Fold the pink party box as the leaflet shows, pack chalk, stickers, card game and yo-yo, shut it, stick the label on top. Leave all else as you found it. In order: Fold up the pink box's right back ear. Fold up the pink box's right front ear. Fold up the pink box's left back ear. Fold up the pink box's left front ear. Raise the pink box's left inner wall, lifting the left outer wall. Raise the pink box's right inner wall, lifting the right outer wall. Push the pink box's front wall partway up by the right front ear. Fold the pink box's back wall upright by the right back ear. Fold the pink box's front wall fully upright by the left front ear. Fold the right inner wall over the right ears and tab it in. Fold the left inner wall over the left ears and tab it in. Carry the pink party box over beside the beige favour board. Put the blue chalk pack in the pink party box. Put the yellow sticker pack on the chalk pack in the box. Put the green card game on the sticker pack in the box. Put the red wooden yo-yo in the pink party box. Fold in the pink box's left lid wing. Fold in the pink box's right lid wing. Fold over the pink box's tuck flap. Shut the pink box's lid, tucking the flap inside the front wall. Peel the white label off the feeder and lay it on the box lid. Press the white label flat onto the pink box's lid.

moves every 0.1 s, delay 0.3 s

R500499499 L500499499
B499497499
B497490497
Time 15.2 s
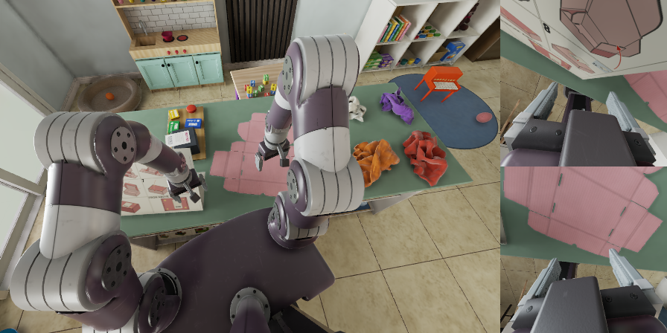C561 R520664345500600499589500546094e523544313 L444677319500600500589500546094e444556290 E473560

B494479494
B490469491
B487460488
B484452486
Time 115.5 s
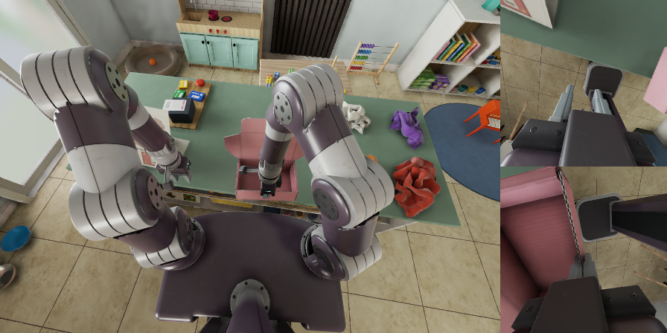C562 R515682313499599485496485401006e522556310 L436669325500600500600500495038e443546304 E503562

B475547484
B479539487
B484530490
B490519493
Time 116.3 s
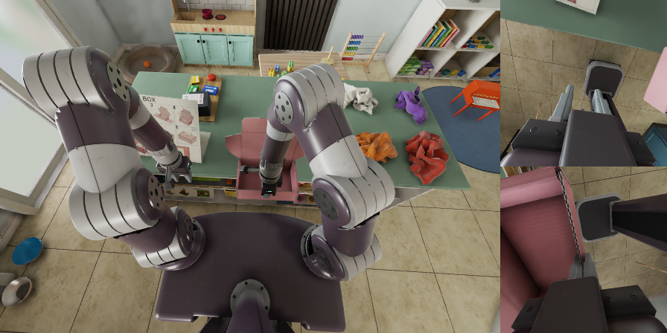C562 R517681314499599485496485401006e524556311 L438669326500600500600500495038e445546305 E503562

B500520501
B500527501
B499532501
B499538500
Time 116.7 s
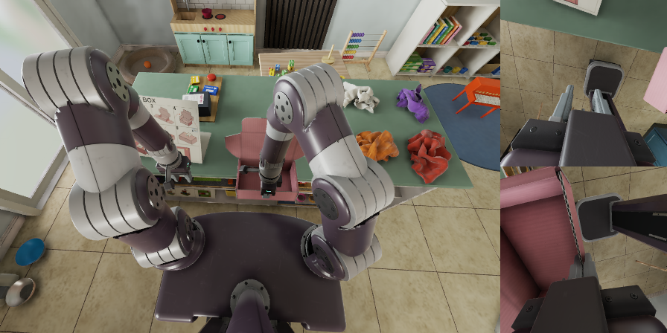C562 R515682313498599485496484401006e520556310 L436669326499600500600501495038e441546304 E503562

R500499499 B500542500
B500546501
B500551501
B500556501
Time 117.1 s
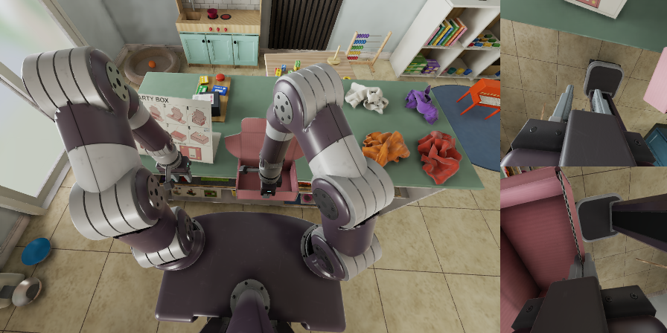C562 R515682314499599485496485401006e522556310 L436669326500600500600500495038e443546304 E503562

B499559501
B499562501
B500566501
B500568502
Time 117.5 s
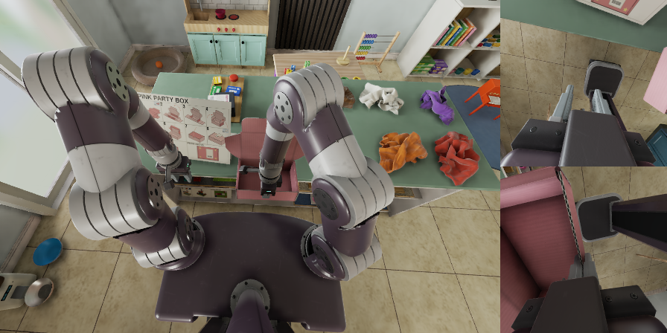C562 R515682314499599485496485401006e522556310 L436669326500600500600500495038e442546304 E503562

B499569502
L500499499 B499571501
B499572501
B499572501
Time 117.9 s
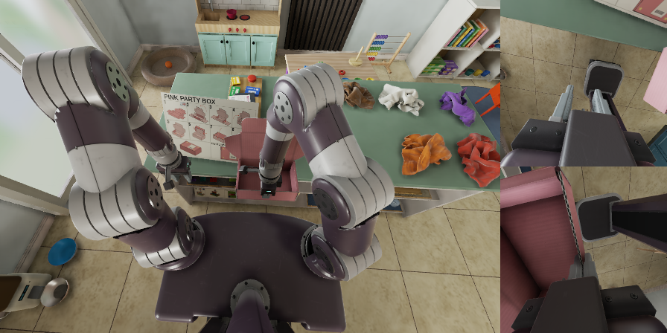C562 R516682314499599485496485401006e522556310 L436669326500600500600500495038e443546304 E503562

B500573501
B500572501
B500571502
B499570502
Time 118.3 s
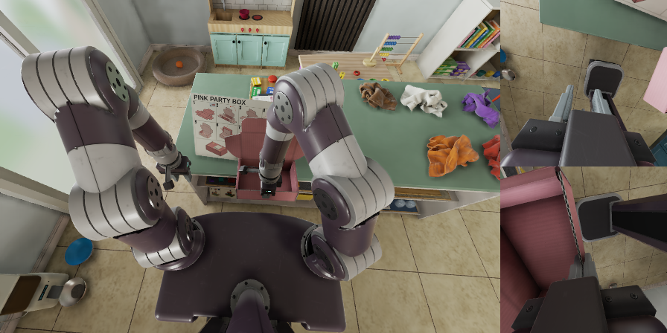C562 R516682314499599485496485401006e522556310 L437669326500600500600500495038e443546304 E503562

B499567501
B499565501
B500562501
B500559501
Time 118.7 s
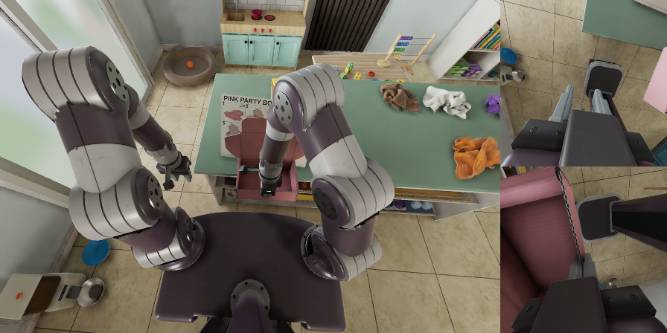C562 R516682313499599485496485401006e523556310 L437669326500600500600500495038e444546304 E503562

B500555501
B499551501
B499546501
B500541501
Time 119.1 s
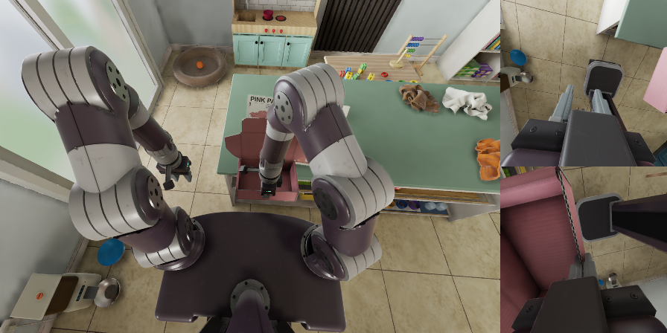C562 R516682314499599485496485401006e523556310 L437669326500600500600500495038e444546304 E503562

B500537501
B500531500
B500526500
B500519500
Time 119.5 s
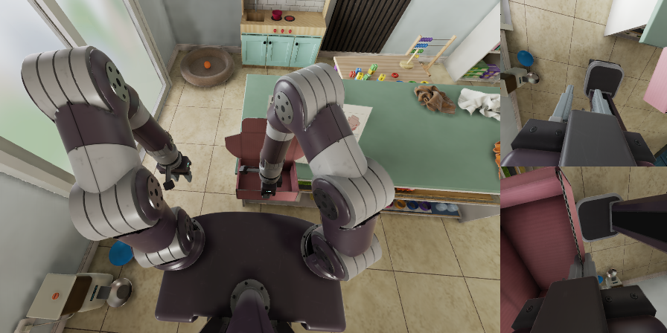C562 R516682314499599485496485401006e523556310 L437669326500600500600500495038e444546304 E503562

B500514500
B500508500
B500504499
B500505494
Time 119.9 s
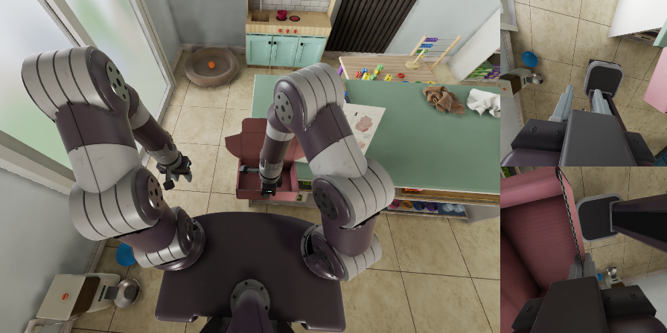C562 R516682313499599485496485401006e523556310 L437669326500600500600500495038e444546304 E503562

B500512485
B500520475
B500527465
B501534457
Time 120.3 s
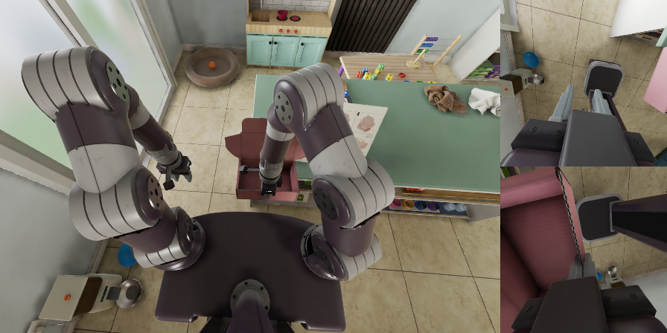C562 R516682314499599485496485401006e522556310 L436669326500600500600500495038e443546304 E503562

B502540449
B502545442
B503550436
B503554430
